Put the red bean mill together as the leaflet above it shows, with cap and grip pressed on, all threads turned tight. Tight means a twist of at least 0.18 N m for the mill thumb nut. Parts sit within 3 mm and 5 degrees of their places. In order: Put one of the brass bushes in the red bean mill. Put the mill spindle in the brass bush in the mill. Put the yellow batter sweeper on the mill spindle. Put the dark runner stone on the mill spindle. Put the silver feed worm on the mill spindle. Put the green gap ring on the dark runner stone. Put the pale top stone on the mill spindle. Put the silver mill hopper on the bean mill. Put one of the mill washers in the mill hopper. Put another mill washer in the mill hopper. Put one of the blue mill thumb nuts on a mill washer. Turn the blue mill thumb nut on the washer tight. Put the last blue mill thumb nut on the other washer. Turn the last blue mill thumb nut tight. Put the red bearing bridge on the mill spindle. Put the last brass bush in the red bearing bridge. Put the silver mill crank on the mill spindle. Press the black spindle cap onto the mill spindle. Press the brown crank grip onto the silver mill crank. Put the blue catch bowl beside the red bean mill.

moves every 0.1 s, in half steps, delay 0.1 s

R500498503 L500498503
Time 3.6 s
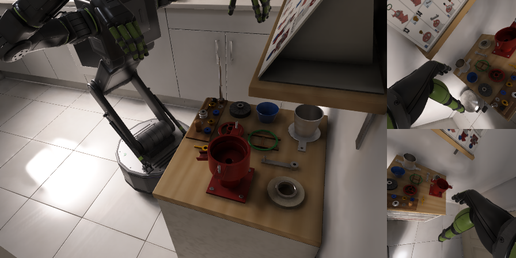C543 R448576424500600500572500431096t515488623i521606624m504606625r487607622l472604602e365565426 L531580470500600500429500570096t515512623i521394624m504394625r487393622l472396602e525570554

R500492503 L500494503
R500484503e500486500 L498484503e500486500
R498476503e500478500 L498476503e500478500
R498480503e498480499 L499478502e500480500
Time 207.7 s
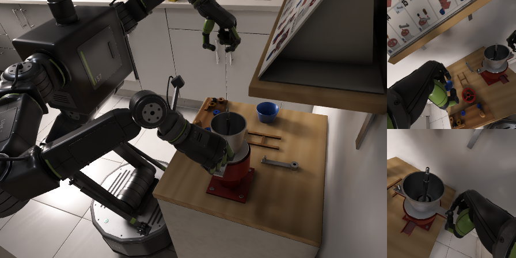C543 R500622358507598521594501466006t518531607i518560609m506544567r490541560l478540555e405588322 L509591430493599484407500536015t517474607i517432608m506457574r490460566l479461560e493555524

R503520500500502500500
hold
hold
L499498502
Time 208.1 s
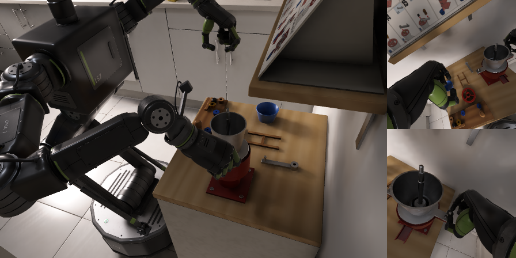C543 R502626357507598520593501464006t518531607i518560609m506544567r490541560l478540555e407589323 L508590430493599484407500536015t517474607i517432608m506457574r490460566l479461560e493555524

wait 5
R499498504
hold
hold
hold
R499504502
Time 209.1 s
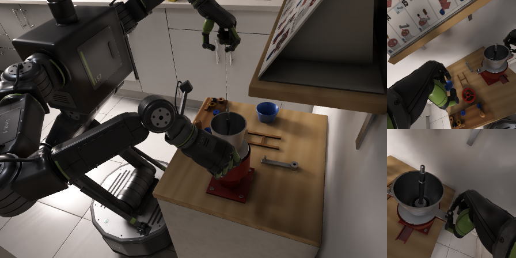C543 R502626357507598520593501464006t518531607i518560609m506544567r490541560l478540555e407589323 L508590430493599484407500536015t517474607i517432608m506457574r490460566l479461560e493555524

R498512503
R498514503
R499510502
hold
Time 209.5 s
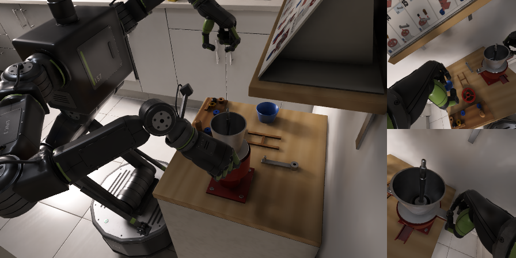C543 R502628357507598520593501464006t518531607i518560609m506544567r490541560l478540555e407590323 L508590430493599484407500536015t517474607i517432608m506457574r490460566l479461560e493555524

hold
R499498502
hold
R499500502
R499508502
R499516502
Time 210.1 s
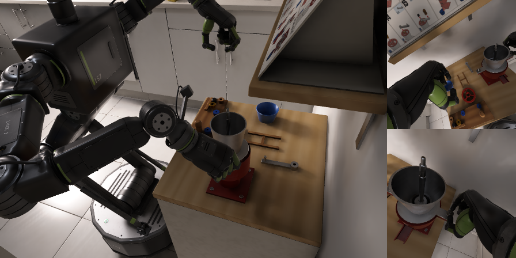C543 R502629357507598520593501464006t517531607i518560609m506544567r490541560l478540555e407590323 L508590430493599484407500536015t517474607i517432608m506457574r490460566l479461560e493555524

R499518502t501502498m500500501
R499516502t501501499i500497499
R499508502t500501500i500499500m500500499
Rt499499500i500501500m500500499
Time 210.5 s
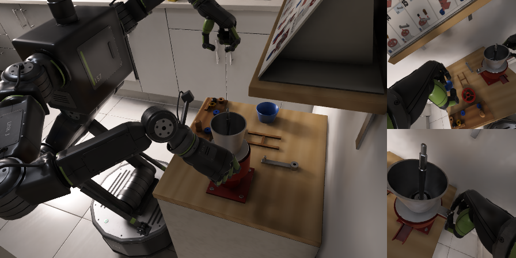C543 R502633357507598520593501464006t518531607i518560609m506544568r490541560l478540555e406592323 L508590430493599484407500536015t517474607i517432608m506457574r490460566l479461560e493555524

Rt499496500i500504500
Rt499494500i499506500
Ri499507499m500500503r500500502l500500502
R498498503t500497500m500500505r500500503
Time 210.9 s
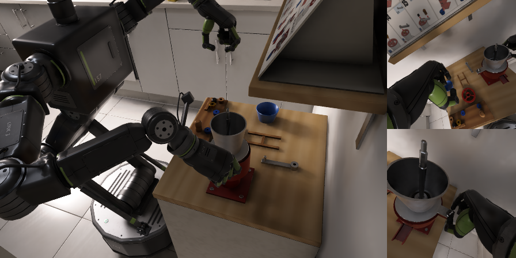C543 R502633357507598520593501464012t517527607i518564609m506544567r490541560l478540555e406592323 L508590430493599484407500536015t517474607i517432608m506457574r490460566l479461560e493555524

Rt500500499m500500505
Rm500500504r500500502l500500502
R499496502r500500502
R499494502
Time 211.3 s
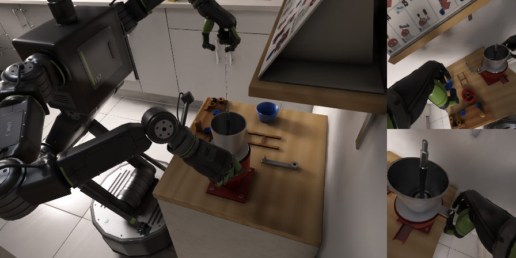C543 R502633357507598520593501464016t517525606i517568608m506544573r490541563l478540557e406592323 L508590430493599484407500536015t517474607i517432608m506457574r490460566l479461560e493555524

Rr500500502l501500501
Rr500499501
Rr500499501
Rr500499501l500499501
hold
Lt500502504i499496506
Lt501512513i498485514
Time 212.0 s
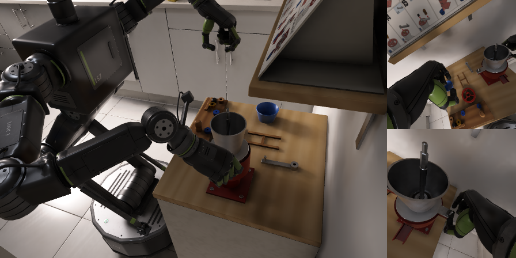C543 R502633357507598520593501464016t517525606i517568608m506544574r490540566l478539559e406592323 L508590430493599484407500536015t517474607i517432608m506457574r490460566l479461560e493555524

Lt500525517i498472516
Lt499532511i500469508
Lt499524504
Lt498512500
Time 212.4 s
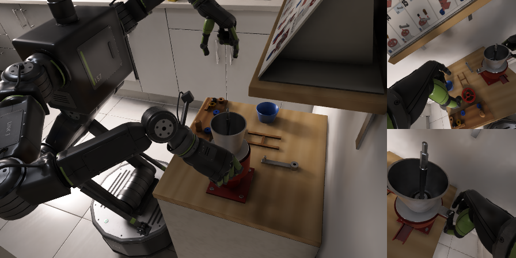C543 R502633357507598520593501464016t517525606i517568608m506544574r490540566l478539560e406592323 L508590430493599484407500536054t517498624i515403625m506457574r490460566l479461560e493555524

Lt499505499
Lt499502499
hold
hold
